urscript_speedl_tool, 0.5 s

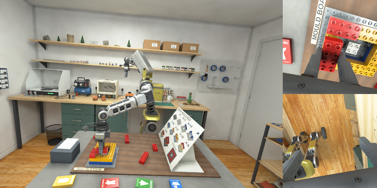R -192 96 1676, 0 100 0, -1 0 100, 110. L -192 454 657, 0 100 0, -8 0 100, 30. Base. Camera 1379, 1 18 98, 100 -7 0

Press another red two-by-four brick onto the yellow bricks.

speedl(in_tool([0.000, 0.000, 0.000, 0.00, 0.00, 0.00]), a=5) # right
rq_move(0) # right
speedl(in_tool([0.002, 0.000, 0.007, -0.01, -0.01, 0.05]), a=5) # left
rq_move(255) # left
set_base([0.000, 0.000, 0.000])
